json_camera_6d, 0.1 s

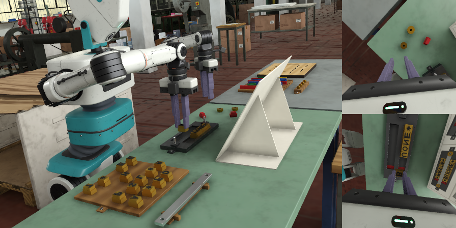R 39 36 1295, 10 95 29, 84 7 -53, 24. L 168 -86 1646, 10 95 30, 43 23 -87, 38. Camera 496, -10 -95 -30
{"right": {"position": [0.039, 0.036, 1.295], "rotation": [0.529, -0.292, 0.797, 0.843, 0.075, -0.532], "gripper": 0.024}, "left": {"position": [0.168, -0.086, 1.646], "rotation": [0.899, -0.219, 0.380, 0.427, 0.234, -0.874], "gripper": 0.038}}

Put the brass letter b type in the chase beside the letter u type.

{"right": {"position": [0.068, 0.043, 1.324], "rotation": [0.521, -0.305, 0.797, 0.847, 0.067, -0.528], "gripper": 0.015}, "left": {"position": [0.168, -0.085, 1.646], "rotation": [0.899, -0.218, 0.381, 0.427, 0.233, -0.874], "gripper": 0.038}}
